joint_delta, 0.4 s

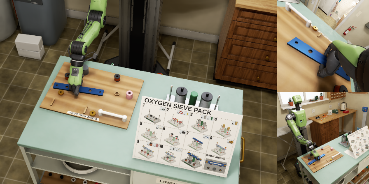R joints 36 -3 69 -68 -5, 678 -116 5, 1 0 -100, 99 10 1, 22, tips 17 21 107, 17 72 108, 7 44 74, -10 41 66. Torso joints 706. Base. Camera 1790 432 1500, -62 -13 -78, -26 96 4

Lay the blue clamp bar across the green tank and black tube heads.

R499500498500500495t500503498i500493498m500500499r500500498
